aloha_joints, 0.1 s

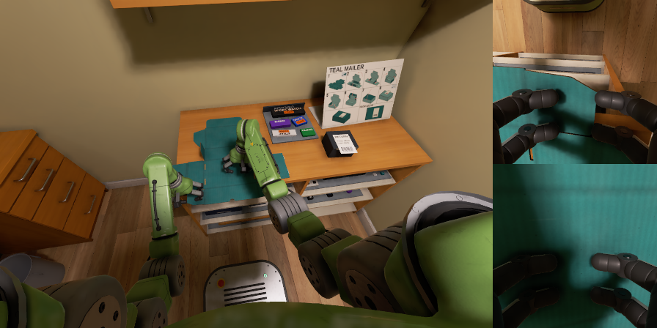R joints -13 15 30 61 148 127 61, 556 -29 766, 1 22 -98, 0 98 22, 30, tips 18 -23 130, 18 23 131, -18 23 130, -18 -23 131. L joints 2 -7 28 93 75 -153 -24, 447 171 761, 1 -17 -99, 0 99 -17, 32, tips 18 25 131, 18 -23 130, -18 -23 131, -18 25 130. Torso joints 636. Base. Camera 99 -9 1472, 56 -8 -82, -15 -99 0
[0.042, -0.119, 0.494, 1.631, 1.310, -2.670, -0.415, 0.26, 0.018, 0.025, 0.131, 0.018, -0.023, 0.130, -0.018, -0.023, 0.131, -0.018, 0.025, 0.130, -0.232, 0.254, 0.517, 1.065, 2.575, 2.217, 1.072, 0.24, 0.018, -0.023, 0.130, 0.018, 0.023, 0.131, -0.018, 0.023, 0.130, -0.018, -0.023, 0.131, 0.636, 0.000, 0.000, 0.000]

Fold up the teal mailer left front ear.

[0.037, -0.124, 0.520, 1.611, 1.337, -2.690, -0.387, 0.24, 0.018, 0.023, 0.131, 0.018, -0.023, 0.130, -0.018, -0.023, 0.131, -0.018, 0.023, 0.131, -0.222, 0.250, 0.490, 1.067, 2.620, 2.174, 1.086, 0.28, 0.018, -0.028, 0.135, 0.018, 0.023, 0.131, -0.018, 0.023, 0.130, -0.018, -0.029, 0.134, 0.635, 0.000, 0.000, 0.000]
